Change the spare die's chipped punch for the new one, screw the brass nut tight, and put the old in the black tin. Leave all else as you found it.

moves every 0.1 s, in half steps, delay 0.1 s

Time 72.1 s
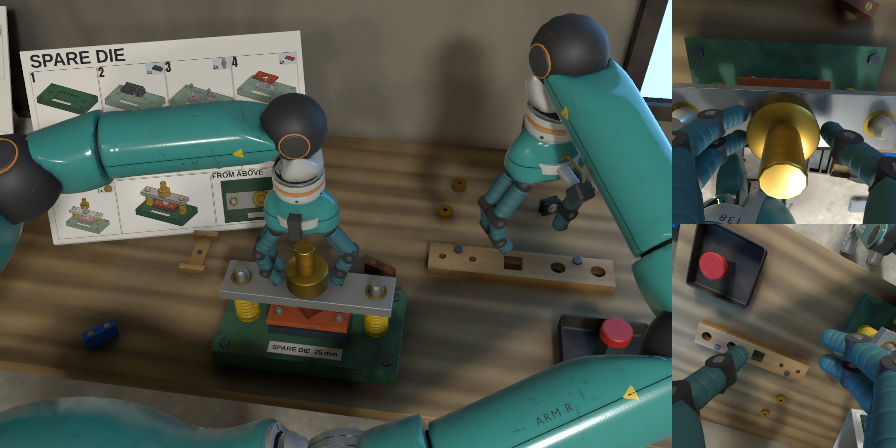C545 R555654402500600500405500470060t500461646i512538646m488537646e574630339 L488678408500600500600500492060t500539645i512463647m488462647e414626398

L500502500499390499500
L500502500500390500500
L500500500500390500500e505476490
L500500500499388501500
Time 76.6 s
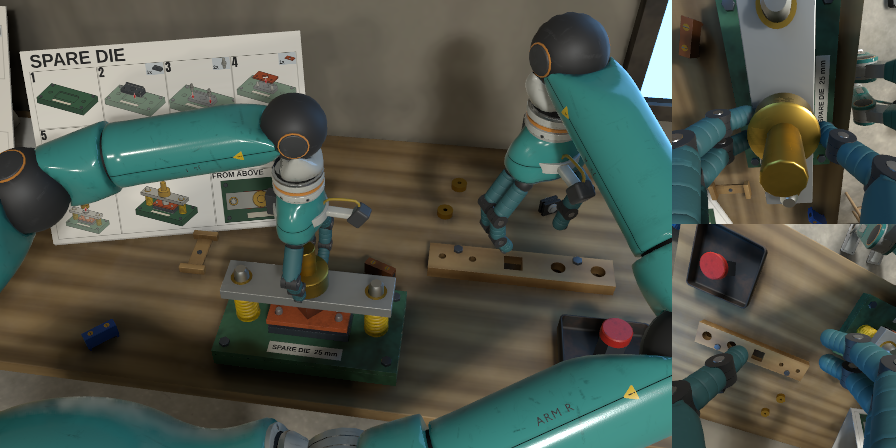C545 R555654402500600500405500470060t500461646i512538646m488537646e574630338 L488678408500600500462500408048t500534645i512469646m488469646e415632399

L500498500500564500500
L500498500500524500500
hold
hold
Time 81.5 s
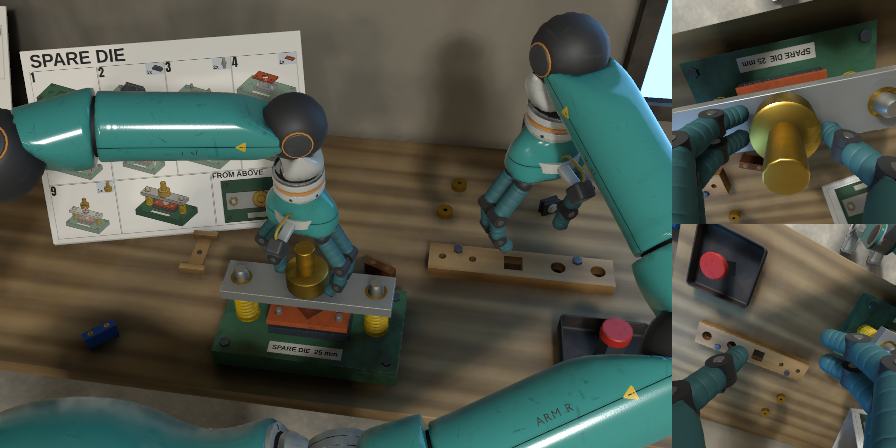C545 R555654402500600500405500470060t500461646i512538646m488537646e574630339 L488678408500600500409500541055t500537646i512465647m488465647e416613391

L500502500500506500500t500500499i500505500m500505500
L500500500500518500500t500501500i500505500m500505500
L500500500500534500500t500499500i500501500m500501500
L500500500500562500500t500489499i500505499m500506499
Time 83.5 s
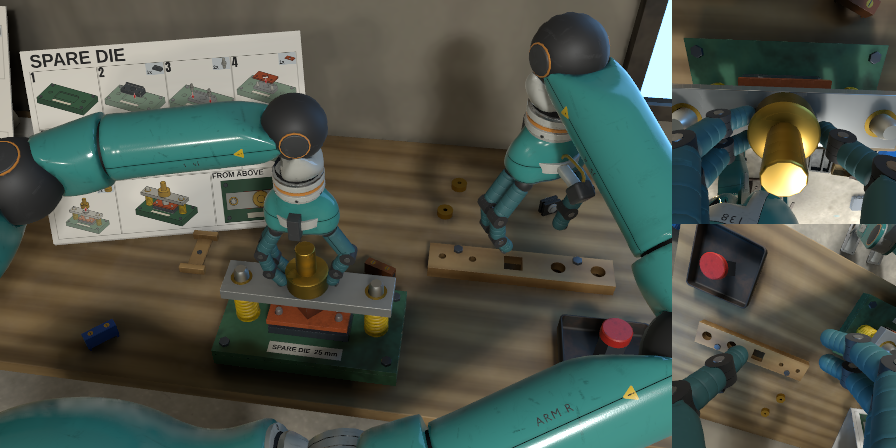C545 R555654402500600500405500470060t500461646i512538646m488537646e574630339 L488678408500600500596500471047t500534645i512469646m488469647e415627398

L501500501500598500500
L501500501500586500500
L501500501501574499500
L501498501501562499500
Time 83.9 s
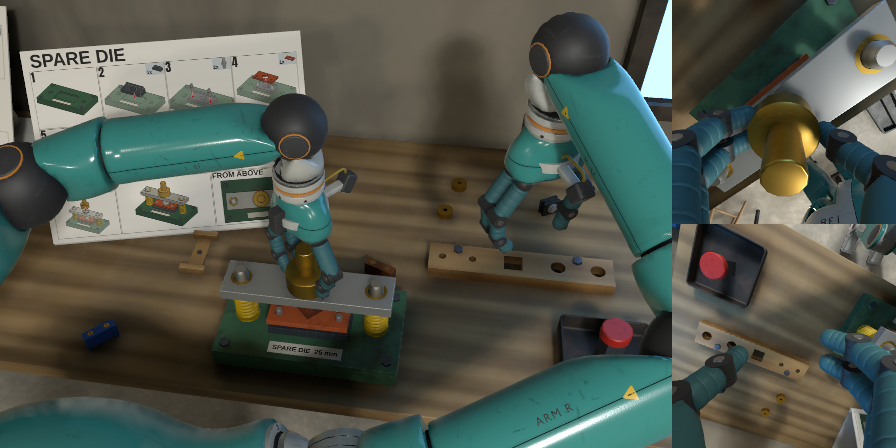C545 R555654402500600500405500470060t500461646i512538646m488537646e574630339 L488678408500600500555500417047t500534645i512469646m488469647e415629399

L500498500499552499500
L501500501499544499500
L501498501500538500500
L501498499500536500500
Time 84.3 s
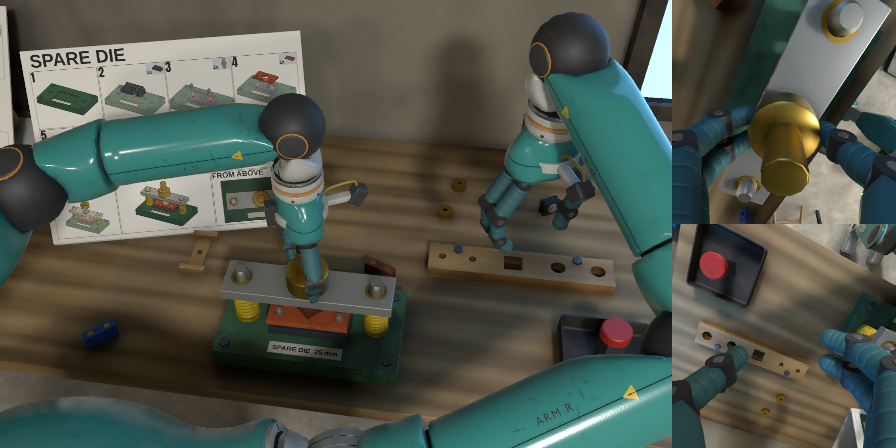C545 R555654402500600500405500470060t500461646i512538646m488537646e574630339 L488678408501600500521500402047t500534645i512469646m488469647e414631399

L501498499500534500500
L500498500500534500500
L500498500500534500500
L501498499500526500500
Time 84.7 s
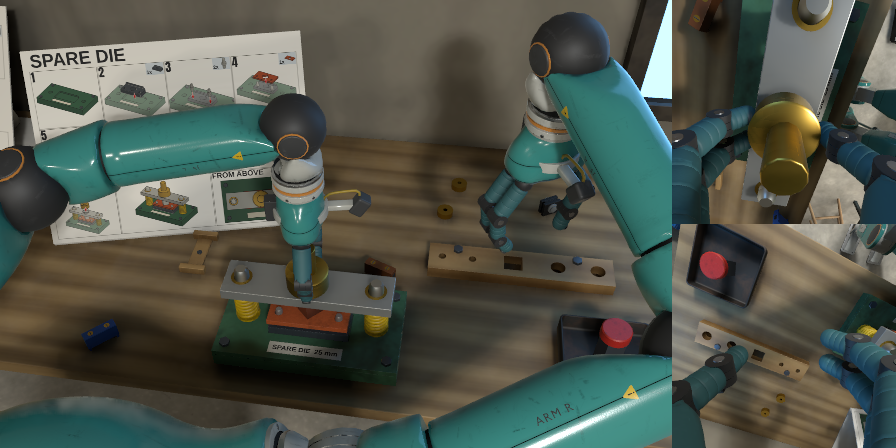C545 R555654402500600500405500470060t500461646i512538646m488537646e574630339 L488678408500600500496500400047t500534645i512469646m488470647e414631399

L501500499500518500500
L500500500500496500500
hold
hold
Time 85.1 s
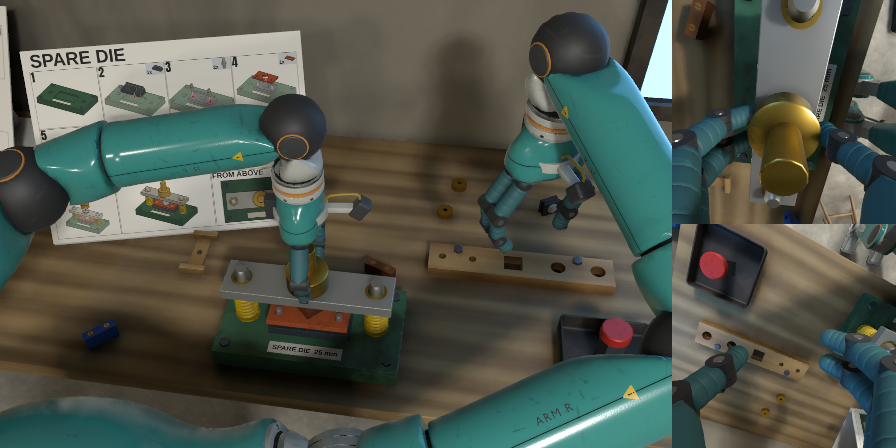C545 R555654402500600500405500470060t500461646i512538646m488537646e574630339 L488678408500600500492500400047t500534645i512469646m488469647e415631399

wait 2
Lt500485496i500512497m500512497
L500498500t500497500i500502500m500502500
L500496500t500501500i500499500m500499500
L500492500t500502500i500498500m500498500
L500470500t500503500i500497500m500497500
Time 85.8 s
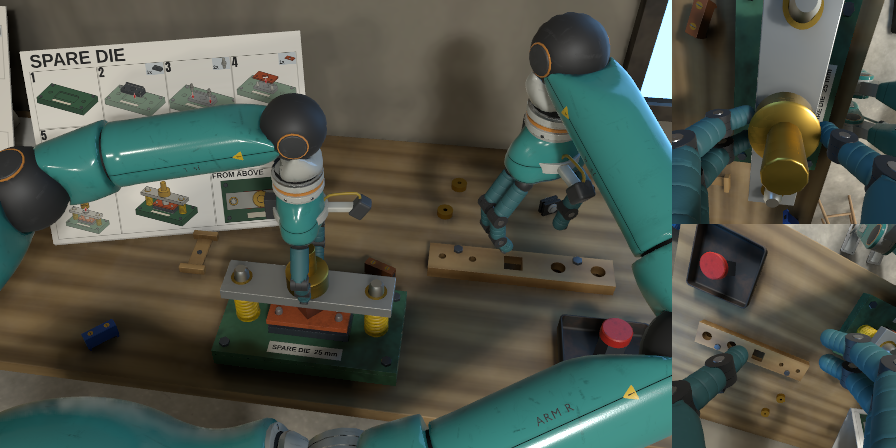C545 R555654402500600500405500470060t500461646i512538646m488537646e574630339 L488678408500600500491500400050t500535646i512468647m488468647e415631399

L500446500t500505500i500493500m500493500
L500428500t500514500i500485500m500485500
L494418500499500501500t500520500i500479500m500479500
L477422499t500517500i500481500m500481500e488448484
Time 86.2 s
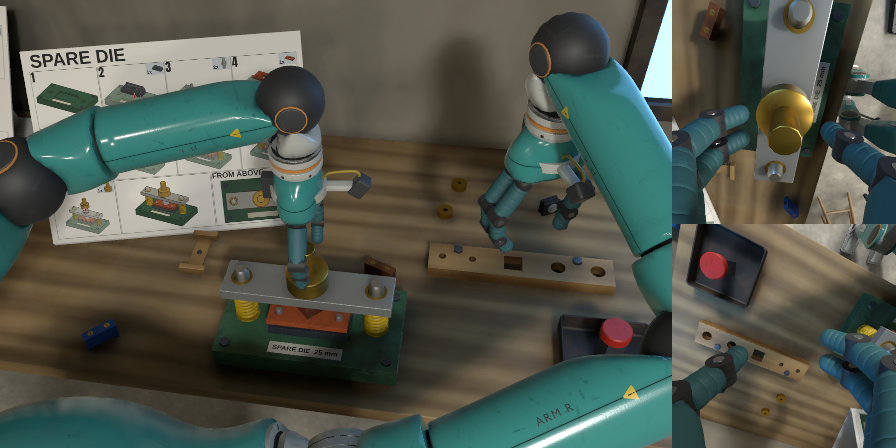C545 R555654402500600500405500470060t500461646i512538646m488537646e574630339 L488668408501600500491500400064t500542646i512461647m488461647e416626397

L455432499500500500500m500488499e458446496
L424456498e422456514
L401480497e396466521
L393490497
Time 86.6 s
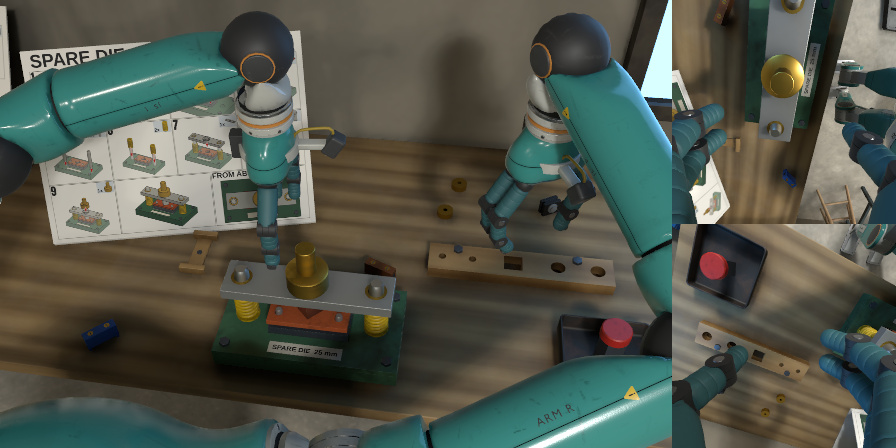C545 R555654402500600500405500470060t500461646i512538646m488537646e574630339 L478654407500600500491500400099t500559646i512443647m488443647e407615396

L397494496
L417496496
L439496497
L469498499
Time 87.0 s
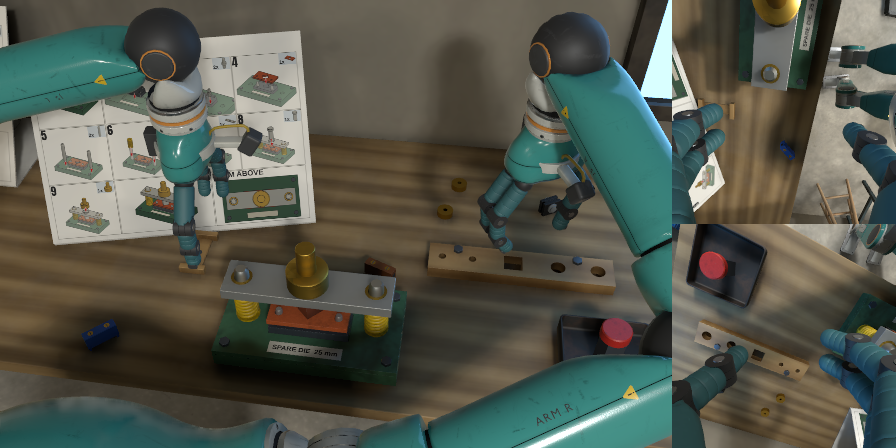C545 R555654402500600500405500470060t500461646i512538646m488537646e574630339 L457652406501600500491500400100t500559646i512442647m488442646e385613400

hold
L500500500
hold
hold
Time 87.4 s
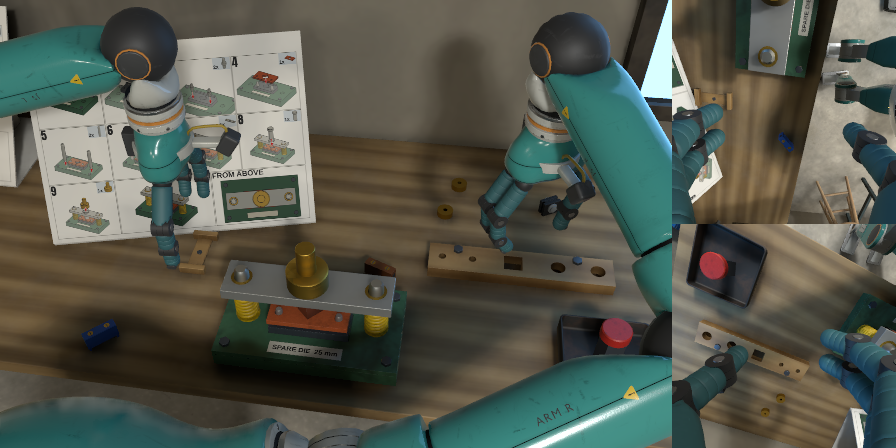C545 R555654402500600500405500470060t500461646i512538646m488537646e574630339 L453652406500600500491500400100t500559646i512442647m488442646e381613400

hold
hold
hold
hold
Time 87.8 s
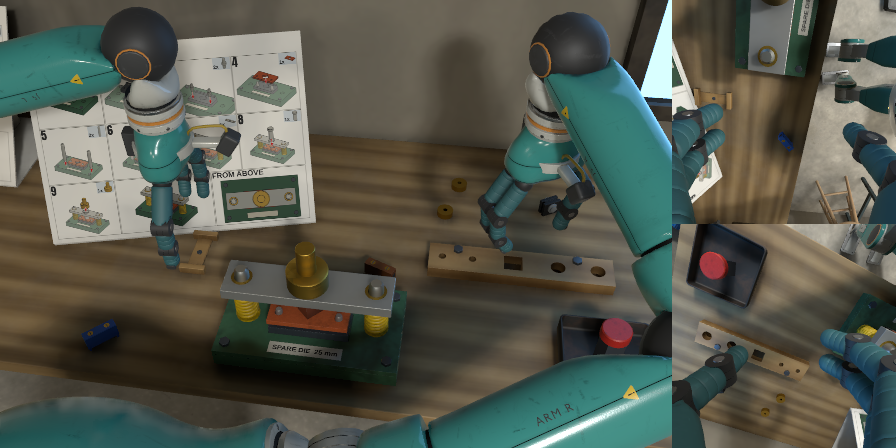C545 R555654402500600500405500470060t500461646i512538646m488537646e574630339 L453652406500600500491500400100t500559646i512442647m488442646e381613400

hold
hold
hold
hold
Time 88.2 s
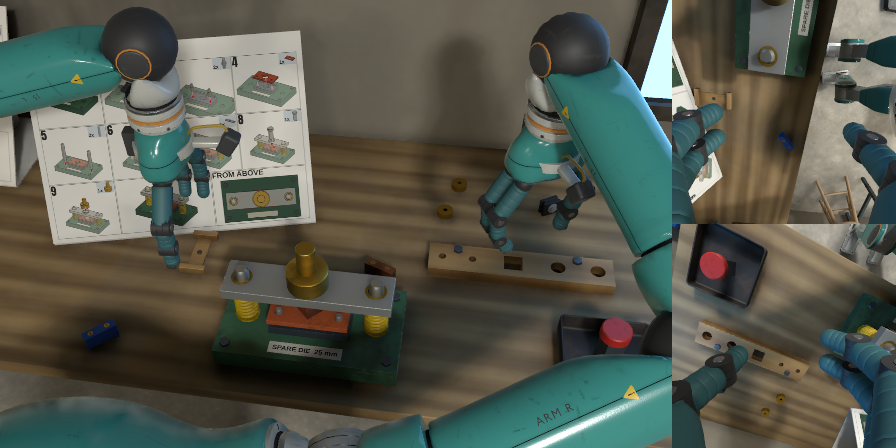C545 R555654402500600500405500470060t500461646i512538646m488537646e574630339 L453652406500600500491500400100t500559646i512442647m488442646e381613400

done
